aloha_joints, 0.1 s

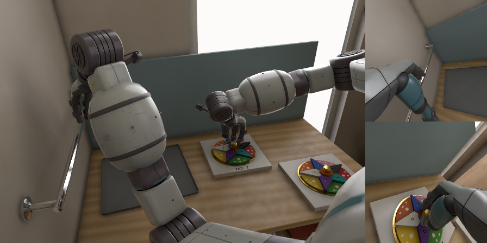R joints 75 59 -86 104 51 -107 142, 596 -432 74, 0 -1 -100, -10 -99 1, 16, tips 23 39 153, 34 72 155, 8 79 154. L joints 54 -10 -6 106 -10 -115 3, 723 70 360, 0 0 -100, -100 0 0, 119, tips 21 14 152, 30 -130 154, 6 -130 154. Torso joints 561. Base. Camera 104 377 723, 60 -63 -50, -74 -67 -5
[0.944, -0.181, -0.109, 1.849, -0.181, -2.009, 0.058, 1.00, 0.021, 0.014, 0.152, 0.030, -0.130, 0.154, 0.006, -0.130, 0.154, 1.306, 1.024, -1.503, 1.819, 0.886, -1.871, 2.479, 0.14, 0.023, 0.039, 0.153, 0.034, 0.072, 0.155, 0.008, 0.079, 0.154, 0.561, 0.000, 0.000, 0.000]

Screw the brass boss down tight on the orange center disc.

[0.941, -0.180, -0.107, 1.851, -0.180, -2.009, 0.058, 1.00, 0.021, 0.013, 0.152, 0.030, -0.130, 0.154, 0.006, -0.130, 0.154, 1.305, 0.981, -1.488, 1.755, 0.971, -1.949, 2.612, 0.02, 0.023, 0.048, 0.151, 0.033, 0.068, 0.153, 0.008, 0.072, 0.152, 0.561, 0.000, 0.000, 0.000]
